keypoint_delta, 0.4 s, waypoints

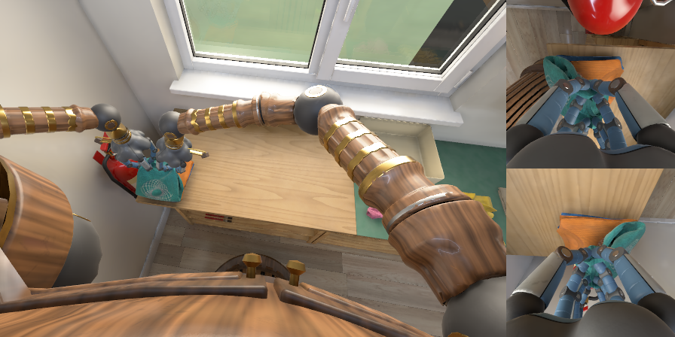R -314 804 444, -28 96 6, -76 -18 -63, 11, tips 0 -10 179, 13 3 180, 0 20 176, -16 3 178. L -434 803 454, 1 100 3, -62 -2 78, 9, tips 0 10 178, 12 -2 180, -1 -18 175, -16 -3 178. Base. Camera 1781, 0 88 47, 100 0 0

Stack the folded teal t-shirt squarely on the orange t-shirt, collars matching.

R505527518485495502502498516t500513492i480497487m500490495r517497490 L507525520495498499483500513t500474482i462502470m501529480r536503473 B500500500
